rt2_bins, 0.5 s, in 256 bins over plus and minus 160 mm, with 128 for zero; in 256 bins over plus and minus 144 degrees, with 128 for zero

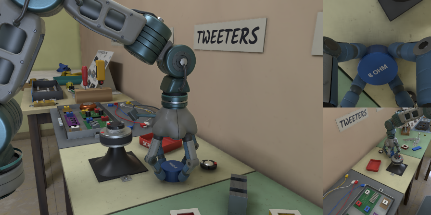R 599 -21 22, 0 0 -100, 95 30 0, 50, tips 0 -34 156, 35 0 157, 0 35 157, -34 0 157. Base. Camera 381 -520 318, 34 91 -25, 94 -35 1

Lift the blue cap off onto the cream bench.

0 128 128 126 128 128 128 198 128 128 128 128 128 128 128 128 128 128 128 127 128 128 128
